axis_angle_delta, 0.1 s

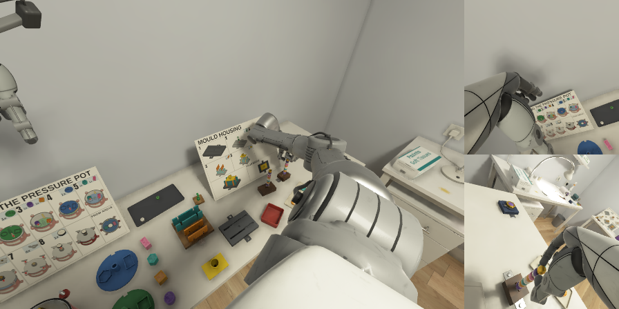R 348 -804 122, -5 -2 -100, -93 -35 6, 9, tips 17 34 122, 19 68 124, 7 48 68, -11 46 61. L 595 -82 604, 0 0 -100, -100 0 0, 104, tips 9 10 133, 25 -112 135, 6 -113 135, -11 -113 131. Base. Camera 109 -70 803, 47 -59 -66, -78 -62 0

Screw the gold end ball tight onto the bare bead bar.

right position: 0.0 0.0 0.0; rotation: 0.06 0.06 1.00 1.0; gripper: 0.9; thumb: 0.0 -0.1 0.0; index: -0.1 0.0 0.0; middle: 0.0 -0.2 0.8; ring: 0.0 -0.3 0.7
left position: 0.0 0.0 0.0
base: 0.0 0.0 0.0
